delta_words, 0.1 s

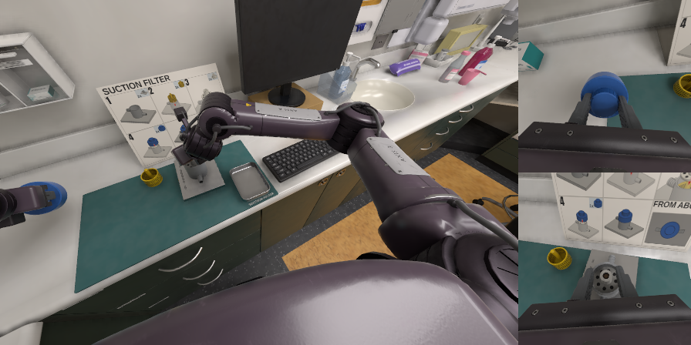R -225 405 398, -50 68 54, 73 -1 68, 36. L -536 365 202, -49 71 51, 85 27 45, 43. Base. Camera 548, 0 79 61, 100 0 0

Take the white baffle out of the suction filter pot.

R left 1 tipaway 0 L right 1 up 1 tipaway 0 close 10 B500500500
